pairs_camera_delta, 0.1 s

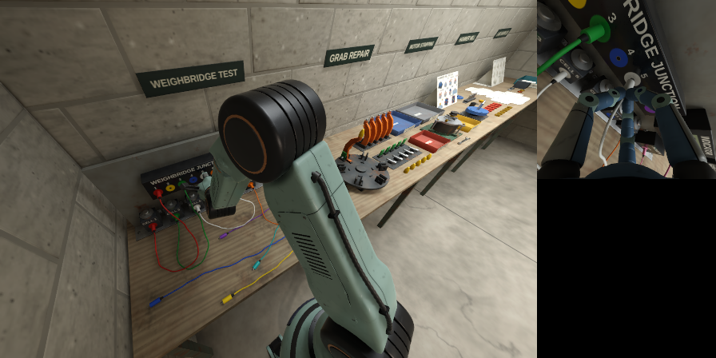R -250 11 726, -45 -25 86, 66 -74 13, 2, tips 0 -10 147, 6 3 145, -8 7 147. Base. Camera 1567, 0 -72 -69

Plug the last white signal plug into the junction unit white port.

position x=-2 y=-3 z=+3 rotation rx=+0.0 ry=+0.0 rz=+0.0 grip=-2 thumb thumb_x=+0 thumb_y=+3 thumb_z=-2 index index_x=-2 index_y=-1 index_z=-1 middle middle_x=+4 middle_y=-5 middle_z=-3 | base forward=+0 left=+0 turn_left=+0.0
